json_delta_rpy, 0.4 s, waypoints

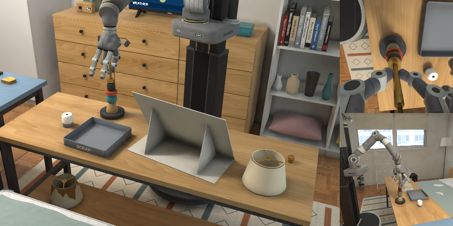R 578 -124 246, 6 1 -100, 99 16 7, 6, tips 0 -17 175, 30 104 172, 0 12 178, -30 104 172. Base. Camera 1821 1107 940, -72 -51 -47, -59 81 3

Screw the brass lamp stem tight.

{"arm": {"position": {"x": -1.0, "y": 0.3, "z": 0.1}, "rotation": {"roll": -0.3, "pitch": -0.2, "yaw": -51.7}, "grip": 0.00, "thumb": {"thumb_x": 0.0, "thumb_y": 14.1, "thumb_z": -5.9}, "index": {"index_x": 0.0, "index_y": -8.6, "index_z": 3.7}, "middle": {"middle_x": 0.0, "middle_y": -21.9, "middle_z": -10.9}, "ring": {"ring_x": 0.0, "ring_y": -8.5, "ring_z": 4.1}}, "base": {"forward": 0.5, "left": 0.0, "turn_left": 0.0}}
